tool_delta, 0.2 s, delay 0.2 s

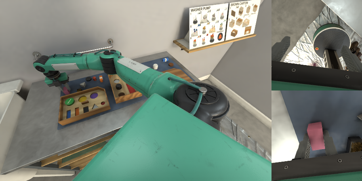R -485 530 454, 0 100 0, 93 0 38, 27. L -513 221 -57, 0 100 0, 64 0 76, 110. Base. Head -50 50. Camera 566, -1 77 64, 100 1 0

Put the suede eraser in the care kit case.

R498520447500500509488 L500500500 B500500500
